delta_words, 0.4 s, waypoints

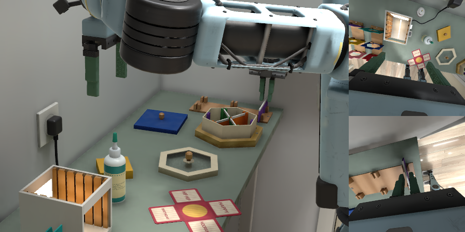R 312 600 1714, 1 100 -1, 94 -1 -34, 14. L -109 337 1023, 0 100 0, 33 0 94, 110. Base. Camera 661, 2 37 93, 100 -4 0

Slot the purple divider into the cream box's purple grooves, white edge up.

R down 14 tipaway 0 L right 0 B500500500
